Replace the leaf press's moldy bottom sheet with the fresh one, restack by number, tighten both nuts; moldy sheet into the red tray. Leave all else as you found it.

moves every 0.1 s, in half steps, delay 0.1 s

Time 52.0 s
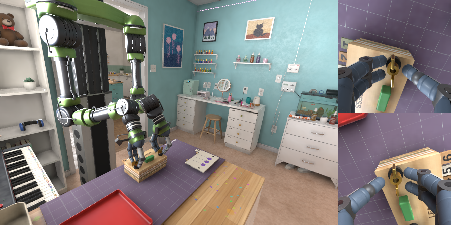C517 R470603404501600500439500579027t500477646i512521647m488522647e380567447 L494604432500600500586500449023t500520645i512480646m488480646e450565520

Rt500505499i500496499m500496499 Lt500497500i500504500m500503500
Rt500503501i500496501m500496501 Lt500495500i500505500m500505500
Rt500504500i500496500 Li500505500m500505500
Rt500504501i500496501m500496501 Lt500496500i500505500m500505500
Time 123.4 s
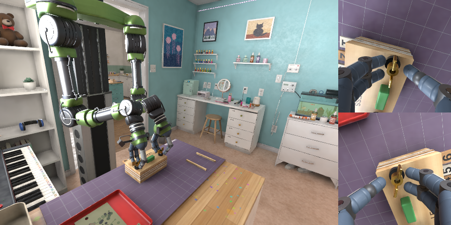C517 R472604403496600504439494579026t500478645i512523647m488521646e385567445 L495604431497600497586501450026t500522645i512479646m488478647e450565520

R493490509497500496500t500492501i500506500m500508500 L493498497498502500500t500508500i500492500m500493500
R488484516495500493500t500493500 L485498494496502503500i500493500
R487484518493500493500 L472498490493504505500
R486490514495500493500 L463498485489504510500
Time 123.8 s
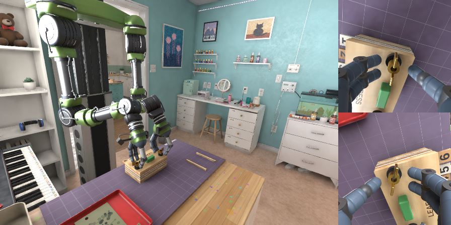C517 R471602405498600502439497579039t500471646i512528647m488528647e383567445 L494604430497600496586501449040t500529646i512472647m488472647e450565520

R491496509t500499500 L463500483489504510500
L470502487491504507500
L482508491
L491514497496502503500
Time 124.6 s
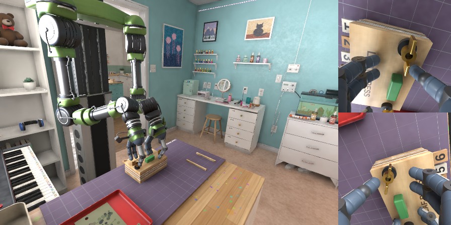C517 R470602406501600500439500579041t500470645i512529647m488529647e379567447 L487606426491599489584502446042t500530645i512471646m488471647e449566522

R493500497
R487500492
R481500493
R477500495 Li500500502
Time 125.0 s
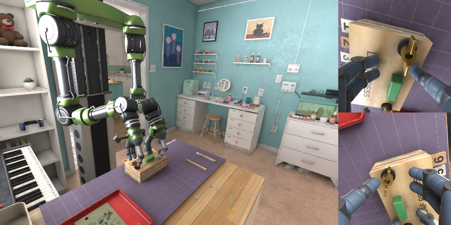C517 R468602405500600500439500579042t500470645i512529647m488529647e379567447 L487607426491599489584501446042t500530645i512471645m488471647e449566522

R476500502
R477500506 Li500501502
R479500511
R484498513
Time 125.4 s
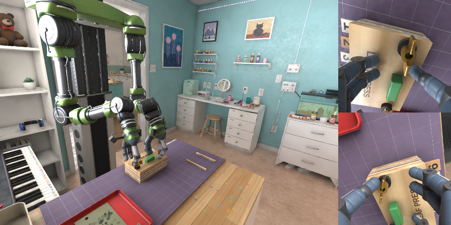C517 R464602406501600500439500579042t500470645i512529647m488529647e375567448 L487606426491599489584501446042t500530645i512471646m488471647e449566522

R488500514 Lt500500501i500501502
R492500513 Li500501503
Rt500503500
R497500507t500504500 Lt500501501
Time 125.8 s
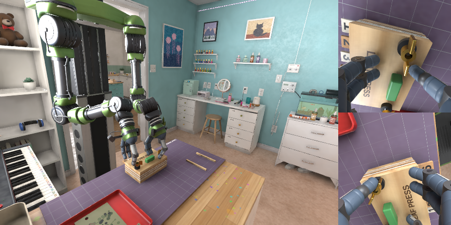C517 R462602408501600500439500579044t500467646i512529647m488529647e372567449 L488606426491599489584502446042t500530645i512471646m488471647e449566522

hold
Rt500505499
Rt500505499 Li500500502
hold
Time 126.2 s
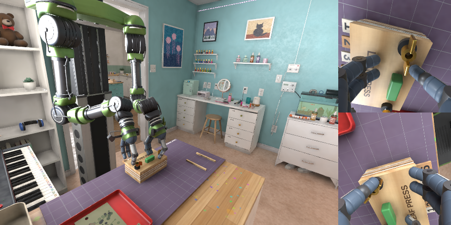C517 R462602408501600500439500579043t500468646i512529647m488529647e372567449 L487606426491599489584502446042t500530646i512471647m488471647e449566522

hold
Rt500504499
hold
hold
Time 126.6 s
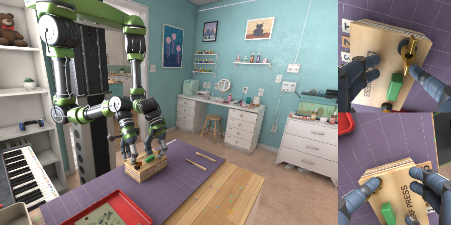C517 R462602408500600500439500579042t500470645i512529647m488529647e372567449 L487606426491599489584502446042t500530646i512471647m488471647e449566522

hold
hold
R499500508
R499500516500502500500
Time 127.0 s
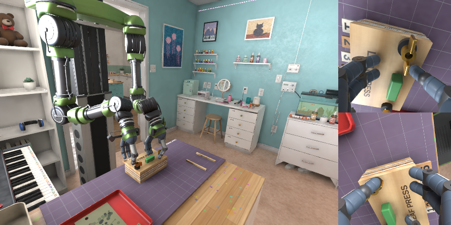C517 R462602408500600500439500579041t500470645i512529647m488529647e372567449 L487606426491599489584502446042t500530646i512471647m488471647e449566522

R502500526 Li500499502
R509500531 Lt500501500
R521500531
R534500523t500501500
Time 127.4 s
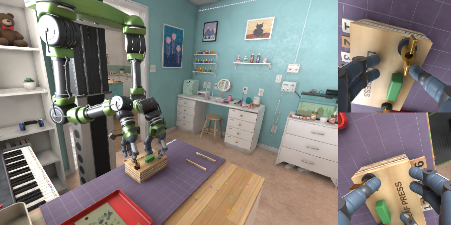C517 R462602412500600500440500580040t500472645i512529647m488529647e371566449 L487606426491599489584502446042t500530646i512471647m488471647e449566522

R544500509
R545500493
R539500478t500498501
R527502463t500496501
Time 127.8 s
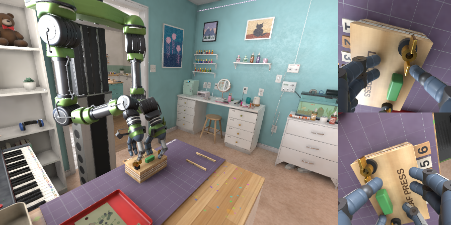C517 R469602414500600500440500580037t500474645i512529647m488529647e376567447 L487606426491599489584502446042t500531646i512472647m488471647e449566521

R507502456t500495501 Lt500499500i500498502
R493502455t500494501
R474502466
R462502476t500495501
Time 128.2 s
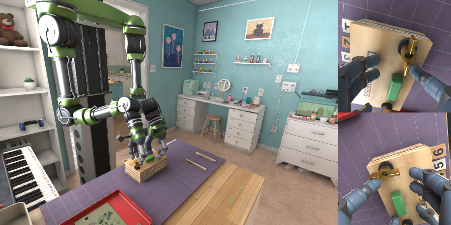C517 R470602407501600500439500579040t500471645i512529647m488529647e380567446 L487606426491599489584502446042t500530645i512471647m488471647e449566521

R457500495
R457500509
R466500526t500501500 Li500498501
R478500538t500503499
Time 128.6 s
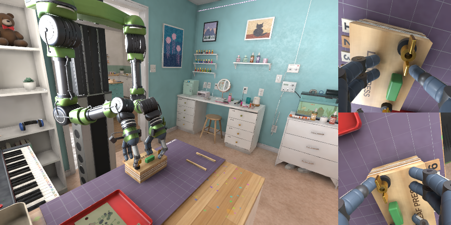C517 R464602406501600500439500579046t500465646i512529647m488529647e375567448 L488606426491599490584502446042t500530645i512471647m488471647e449566521

R497500543t500504499
R513502543t500506499
R530500534t500507499 Lt500501500i500499502
R544500525t500506499
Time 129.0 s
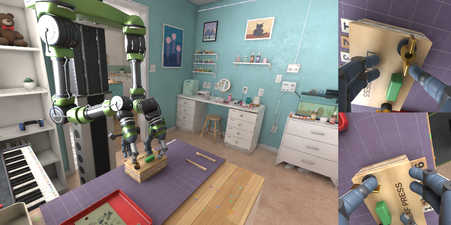C517 R462602412500600500440500580043t500468646i512529647m488529647e371566449 L487606426491599489584502446042t500530645i512471646m488471647e449566522

R547500505500498500500
R545502487
R534502470t500498501 Lt500500501
R520502458t500496501 Li500498503
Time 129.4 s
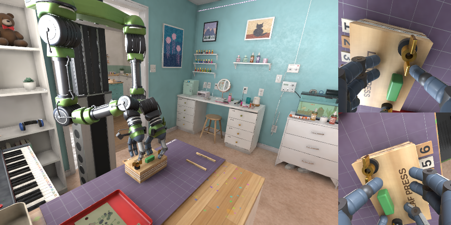C517 R469602413500600500439500580037t500475644i512529647m488529647e376567447 L487606426491599489584502446042t500530645i512471646m488471647e449566522

R501500455t500495501
R483500458t500494501
R467502471t500494501
R457502484
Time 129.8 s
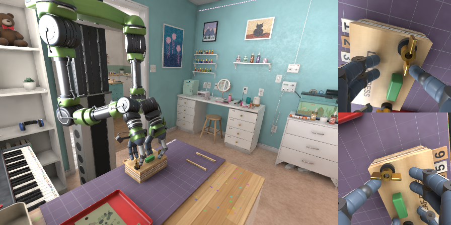C517 R470602406500600500439500579041t500471645i512529647m488529647e380567447 L487606426491599489584502446042t500530646i512471646m488471647e449566522

R456502505
R461500520
R473500535t500502500
R486500541
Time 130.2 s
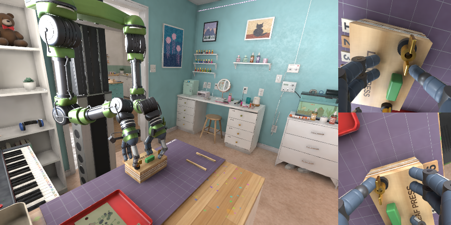C517 R463602407501600500439501579047t500465646i512529647m488529647e374567449 L488606426491599489584502446042t500530646i512471647m488471647e449566521

R505502544t500505499
R522500539t500506499 Li500498502
R539500528t500507499
R549500513
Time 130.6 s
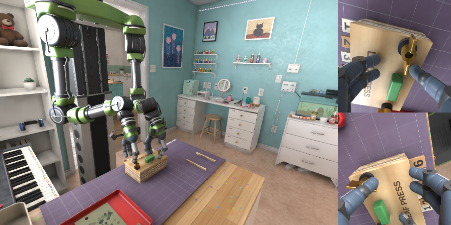C517 R463603413500600500440501580043t500469646i512529647m488529647e371566449 L487606426491599489584502446042t500530646i512471647m488471647e449566521

R547502493
R541502477 Li500497502
R527502463t500498500
R509500456t500496501
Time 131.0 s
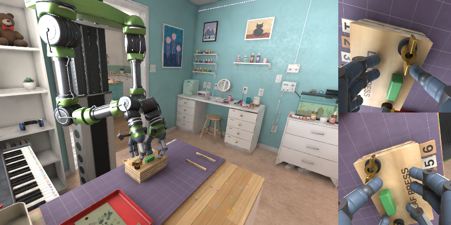C517 R469603413500600500439500580037t500474645i512529647m488529647e377567447 L487606426491599489584502446042t500530646i512471647m488471647e449566521

R491500457
R474500466t500495501
R462502480t500495501 Lt500501500
R457502495t500496500
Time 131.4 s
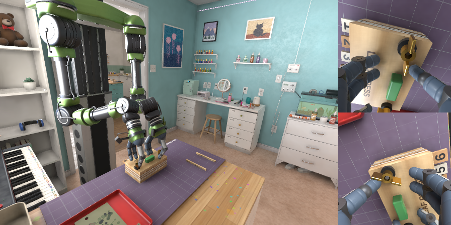C517 R469603406500600500439500579041t500471646i512529647m488529647e379567447 L488606426491599489584502446042t500530646i512471647m488471647e449566522

R457502513
R464500526
R480500538t500503500
R497500543
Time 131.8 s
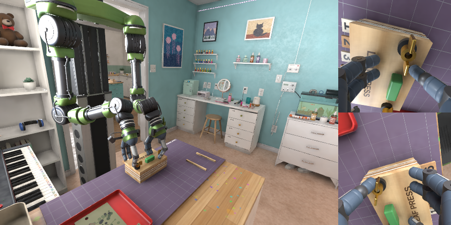C517 R463603407501600500439500579047t500465646i512529647m488529647e373567449 L487606426491599489584502446042t500530645i512471646m488471647e449566521

R515502542t500506499
R532500536t500506499
R546500521t500505499
R549500503t500503500
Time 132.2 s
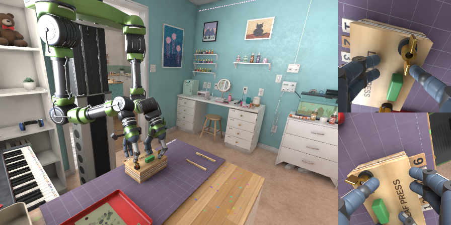C517 R464603414500600500440501580041t500470645i512529647m488529647e371567449 L487606426491599489584502446042t500530645i512471646m488471647e449566521

R544502483t500501500
R534502468
R518500459t500497501 Li500496502
R499500456t500495501 Li500496503
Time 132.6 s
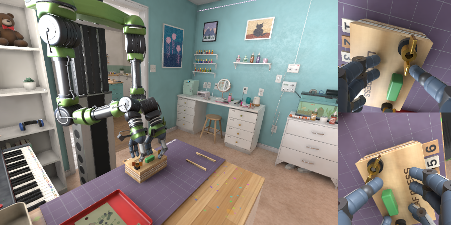C517 R471603411500600500439500579037t500475644i512529647m488529647e378567447 L487606426491599489584502446042t500530645i512471646m488471647e449566521

R482500460t500494501
R467502471
R460502488t500496501
R456502505
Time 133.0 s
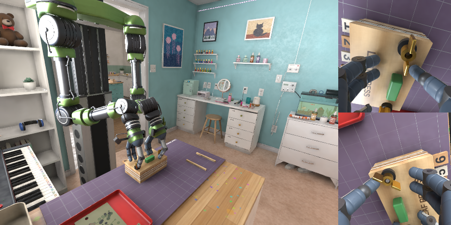C517 R468603405501600500439500579042t500469646i512529647m488529647e379567447 L487606426491599489584502446042t500530645i512471647m488471647e449566521

R463500520t500499500
R472500529t500501500
R487500532t500503499
R497502531t500505499
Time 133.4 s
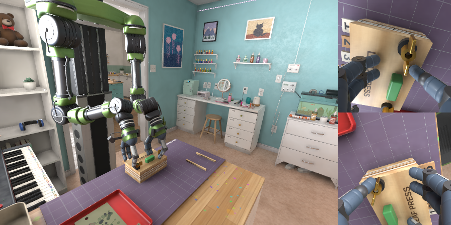C517 R462603408501600500439501579047t500464646i512529647m488529647e372567449 L487606426491599490584502446042t500530645i512471647m488471647e449566521

R505502530t500507499
R510502527t500508499
R518500524t500509499
R524500523t500509499
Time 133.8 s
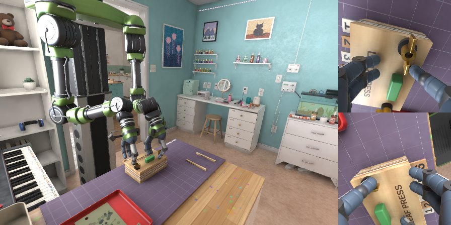C517 R461603412500600499440501580045t500467646i512529647m488529647e370566449 L487606426491599490584502446042t500530645i512471647m488471647e449566521

R525500516t500507499
R524500512 Li500495502
R524500508
R521502505t500499500
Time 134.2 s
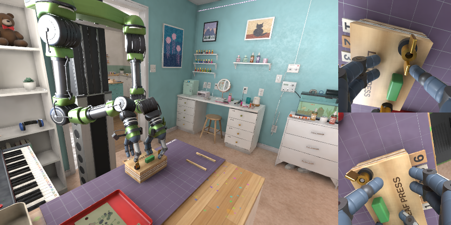C517 R464603414500600499440500580037t500475645i512529647m488529647e372567448 L487606426491599490584502446042t500531645i512472647m488471647e449566521

Rt500496501 Lt500500501
R512502502t500494501
Rt500493501 Li500494503
Rt500492502
